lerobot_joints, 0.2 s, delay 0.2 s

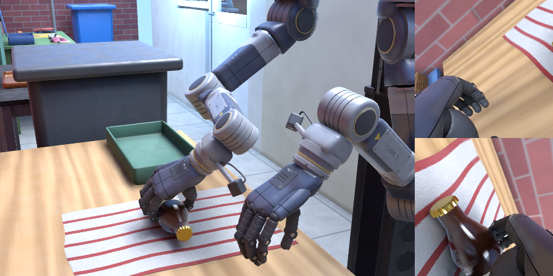R joints -9 54 -78 70 9 -101 63, 494 21 832, 0 -48 -88, 100 1 0, 53, tips 15 11 124, 21 78 126, 4 81 125, -13 81 122, -27 75 109. L joints 77 14 -53 120 24 -92 -11, 413 310 899, 0 -2 -100, -100 0 0, 45, tips 15 -17 124, 21 -77 125, 4 -77 125, -12 -78 122, -27 -80 109. Torso joints 581. Base. Camera 724 870 1287, -33 -89 -31, -94 35 0
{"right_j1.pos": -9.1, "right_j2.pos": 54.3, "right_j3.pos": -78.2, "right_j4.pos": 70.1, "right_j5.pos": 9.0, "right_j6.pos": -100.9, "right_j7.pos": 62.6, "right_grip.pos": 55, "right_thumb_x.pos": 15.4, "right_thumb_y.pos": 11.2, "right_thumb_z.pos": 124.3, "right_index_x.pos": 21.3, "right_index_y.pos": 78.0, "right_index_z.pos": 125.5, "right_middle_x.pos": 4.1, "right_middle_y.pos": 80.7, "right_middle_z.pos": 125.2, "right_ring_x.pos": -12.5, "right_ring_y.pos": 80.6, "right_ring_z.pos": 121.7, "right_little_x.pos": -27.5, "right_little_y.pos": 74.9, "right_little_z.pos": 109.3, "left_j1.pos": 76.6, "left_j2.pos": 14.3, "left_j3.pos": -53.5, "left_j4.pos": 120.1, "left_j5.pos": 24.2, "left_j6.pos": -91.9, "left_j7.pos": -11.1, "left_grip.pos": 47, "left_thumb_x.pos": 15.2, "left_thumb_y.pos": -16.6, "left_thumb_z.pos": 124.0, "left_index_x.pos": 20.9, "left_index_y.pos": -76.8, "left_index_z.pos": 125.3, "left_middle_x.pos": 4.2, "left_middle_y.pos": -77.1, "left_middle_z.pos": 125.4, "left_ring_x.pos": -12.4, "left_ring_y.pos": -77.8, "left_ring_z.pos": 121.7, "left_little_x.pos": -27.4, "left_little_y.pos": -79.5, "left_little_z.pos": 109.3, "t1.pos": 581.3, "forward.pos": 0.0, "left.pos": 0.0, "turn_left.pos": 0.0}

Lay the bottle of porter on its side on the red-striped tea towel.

{"right_j1.pos": -9.8, "right_j2.pos": 54.1, "right_j3.pos": -78.3, "right_j4.pos": 68.9, "right_j5.pos": 8.8, "right_j6.pos": -100.4, "right_j7.pos": 62.6, "right_grip.pos": 40, "right_thumb_x.pos": 14.4, "right_thumb_y.pos": 49.3, "right_thumb_z.pos": 114.5, "right_index_x.pos": 20.1, "right_index_y.pos": 56.2, "right_index_z.pos": 120.4, "right_middle_x.pos": 4.0, "right_middle_y.pos": 67.7, "right_middle_z.pos": 122.2, "right_ring_x.pos": -12.2, "right_ring_y.pos": 74.4, "right_ring_z.pos": 120.8, "right_little_x.pos": -27.4, "right_little_y.pos": 74.7, "right_little_z.pos": 109.3, "left_j1.pos": 76.6, "left_j2.pos": 14.3, "left_j3.pos": -53.5, "left_j4.pos": 120.1, "left_j5.pos": 24.2, "left_j6.pos": -91.9, "left_j7.pos": -11.1, "left_grip.pos": 47, "left_thumb_x.pos": 15.3, "left_thumb_y.pos": -16.5, "left_thumb_z.pos": 124.0, "left_index_x.pos": 20.9, "left_index_y.pos": -77.3, "left_index_z.pos": 125.0, "left_middle_x.pos": 4.1, "left_middle_y.pos": -77.2, "left_middle_z.pos": 125.9, "left_ring_x.pos": -12.5, "left_ring_y.pos": -77.8, "left_ring_z.pos": 121.6, "left_little_x.pos": -27.3, "left_little_y.pos": -79.7, "left_little_z.pos": 109.3, "t1.pos": 581.4, "forward.pos": 0.0, "left.pos": 0.0, "turn_left.pos": 0.0}
